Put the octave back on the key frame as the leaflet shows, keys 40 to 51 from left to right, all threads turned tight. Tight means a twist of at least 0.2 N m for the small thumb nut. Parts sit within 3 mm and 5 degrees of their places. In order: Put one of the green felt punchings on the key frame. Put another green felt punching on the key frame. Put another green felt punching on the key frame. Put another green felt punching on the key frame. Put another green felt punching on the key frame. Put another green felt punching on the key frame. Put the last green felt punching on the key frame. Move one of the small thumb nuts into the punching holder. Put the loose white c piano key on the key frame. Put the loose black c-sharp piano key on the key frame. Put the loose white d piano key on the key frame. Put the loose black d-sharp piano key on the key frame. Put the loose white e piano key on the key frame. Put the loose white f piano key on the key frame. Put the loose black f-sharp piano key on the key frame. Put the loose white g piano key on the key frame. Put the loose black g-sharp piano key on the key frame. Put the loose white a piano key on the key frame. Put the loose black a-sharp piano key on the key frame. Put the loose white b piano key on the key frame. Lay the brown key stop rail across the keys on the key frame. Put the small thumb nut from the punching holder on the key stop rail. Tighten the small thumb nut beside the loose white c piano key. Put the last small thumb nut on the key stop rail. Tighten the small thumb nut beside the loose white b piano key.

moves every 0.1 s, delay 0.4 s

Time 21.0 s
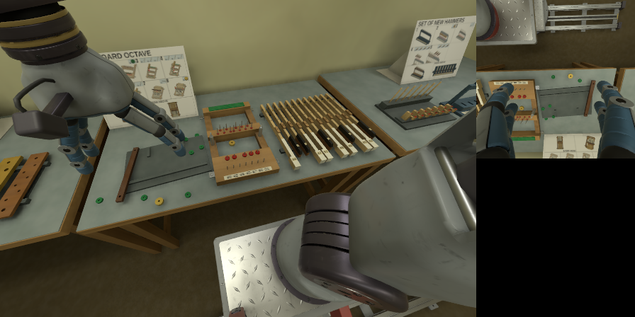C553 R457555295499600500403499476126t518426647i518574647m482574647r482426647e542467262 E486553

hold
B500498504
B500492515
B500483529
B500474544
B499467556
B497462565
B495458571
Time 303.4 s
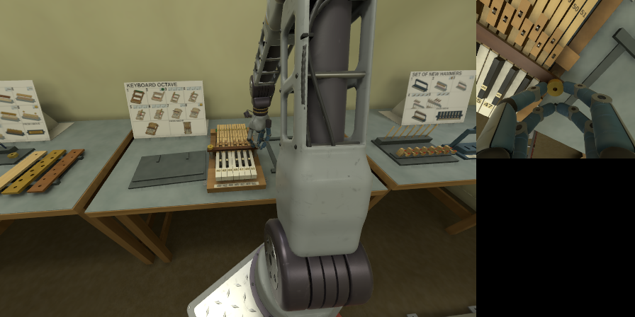C542 R525612395504600494580500559020t518482647i518518647m482508643r482492643e527487329 E465543

R492500505501562500500m500498500r500502500
R494500507501561500500t500502499i500496499m500498499r500502499
R495500507500558500500t500499500i500501500m500500499r500500499
R497500505500538500500r500498500
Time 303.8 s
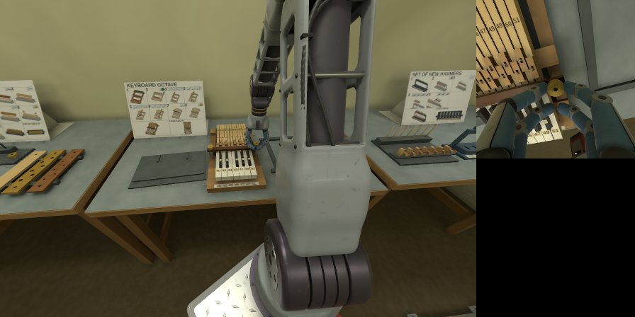C542 R521612395499600493597500475021t518482646i518519647m482510644r482490644e527487329 E465543

R499500502500513500500t500499500m500503501
R501500498500481500500t500499500i500500499r500497501
R504500494500454500500t500497500i500502500m500504501r500496501
R505500493500441500500t500496500i500504500m500505500r500495500
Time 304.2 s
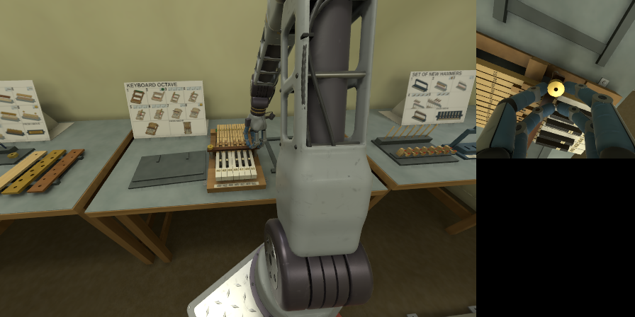C542 R518612397493600497541500409022t518481647i518520647m482509643r482491643e527487329 E465543

R507500494500439500500i500504500m500504500
R507500497500439501500i500502500m500506501r500494501
R508500498500439501500m500506502r500494502
R509501500500439500500i500499499m500506502r500494502
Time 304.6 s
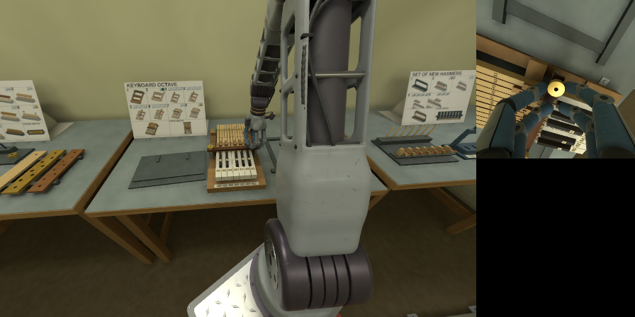C542 R518612397494600496558500419026t518480647i518522647m482512644r482488644e527487329 E465543

R509500502500439500500t501500500m500505501r500495501
R507500504500439500500i500499500m500503501r500497501
R506500505500439500500
R505500506500439500500
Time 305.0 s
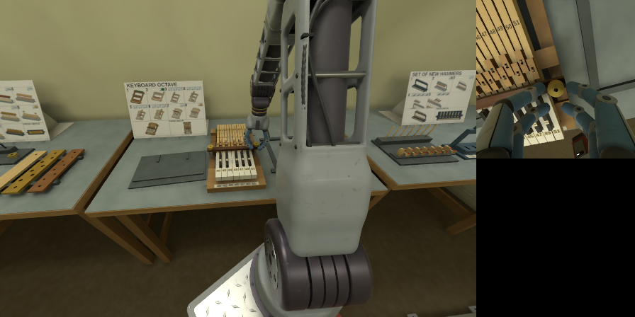C542 R522612395499600493600501495032t518477647i518525647m482518645r482482645e527487329 E465543

R504500507499439500500
R502500508499439500500
R500500509500439501500
R498500509500439501500
